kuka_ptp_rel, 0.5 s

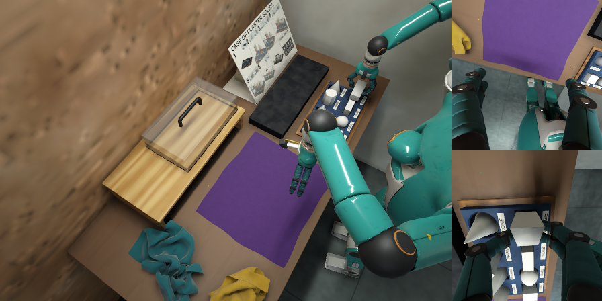R joints 76 109 -92 129 -90 61 46, 283 -425 83, -3 -1 -100, -98 18 3, 35, tips 0 -25 145, 12 27 146, -12 26 146. L joints 121 67 -91 106 -64 86 -29, 431 170 297, 0 0 -100, 1 -100 0, 126, tips 0 75 145, 12 -74 147, -12 -74 147. Torso joints 476. Base. Camera 469 633 1121, 21 -47 -86, -93 -36 -4

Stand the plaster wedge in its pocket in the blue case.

R: PTP_REL {A1 -1.15, A2 -0.39, A3 -0.69, A4 -0.81, A5 0.02, A6 -2.32, A7 -0.97}
R: GRIP(20.0)
R: SET_thumb({thumb_x 0.0, thumb_y -1.0, thumb_z 0.8})
